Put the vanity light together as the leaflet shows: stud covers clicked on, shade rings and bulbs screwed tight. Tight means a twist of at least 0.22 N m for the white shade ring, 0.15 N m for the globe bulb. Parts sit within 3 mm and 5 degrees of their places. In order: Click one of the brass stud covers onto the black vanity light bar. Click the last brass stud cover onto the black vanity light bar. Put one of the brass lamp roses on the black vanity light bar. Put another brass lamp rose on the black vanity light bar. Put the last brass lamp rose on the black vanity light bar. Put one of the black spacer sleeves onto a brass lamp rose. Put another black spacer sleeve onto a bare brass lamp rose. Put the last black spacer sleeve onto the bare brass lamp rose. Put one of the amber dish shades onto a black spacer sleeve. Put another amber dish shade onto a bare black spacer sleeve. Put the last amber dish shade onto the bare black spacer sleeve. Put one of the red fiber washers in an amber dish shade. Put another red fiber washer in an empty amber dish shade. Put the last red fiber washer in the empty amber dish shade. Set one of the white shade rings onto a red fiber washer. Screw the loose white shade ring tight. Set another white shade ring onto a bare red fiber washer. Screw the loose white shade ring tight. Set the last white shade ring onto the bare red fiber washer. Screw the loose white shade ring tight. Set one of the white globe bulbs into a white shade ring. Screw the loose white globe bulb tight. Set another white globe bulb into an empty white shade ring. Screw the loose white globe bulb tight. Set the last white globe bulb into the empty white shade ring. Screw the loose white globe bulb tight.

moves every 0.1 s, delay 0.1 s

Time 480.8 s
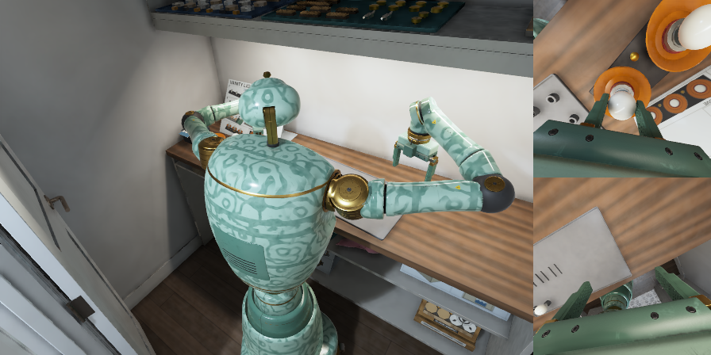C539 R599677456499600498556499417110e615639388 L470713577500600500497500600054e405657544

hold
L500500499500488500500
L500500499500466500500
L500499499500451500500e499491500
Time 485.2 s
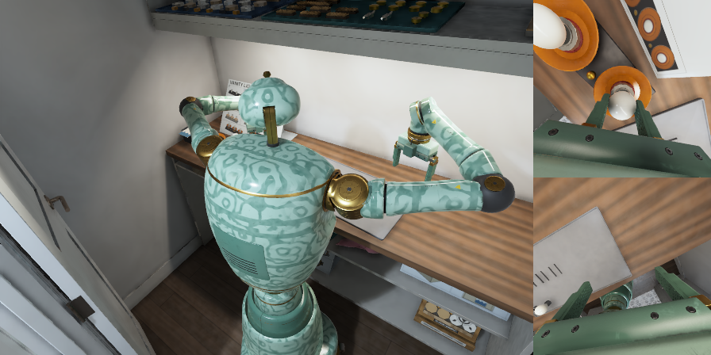C539 R599677456499600498556499417110e615639388 L470713577499600500600501502043e407642544

L500500499500552499500
L499500499500553498500e497503499
L499500499499553498500
L499500499499552499500
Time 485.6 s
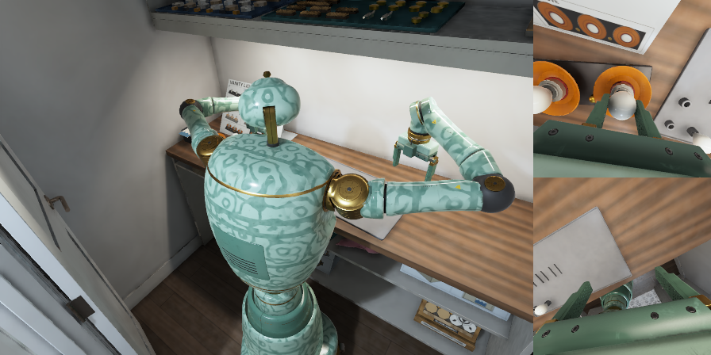C539 R599677456499600498556499417110e615639388 L470713577499600501573501431043e406644544

L500499499499552499500
L500499499499552499500
L499499499498553499500
L499499499498553500500
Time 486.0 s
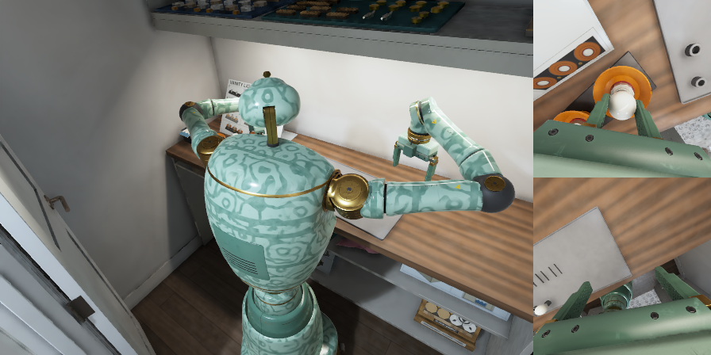C539 R599677456499600498556499417110e615639388 L470713577500600501504501400043e406647544

L499499499499552500500
L499499499499552500500
L499499499499553500500e502502501
L499499500499553500500
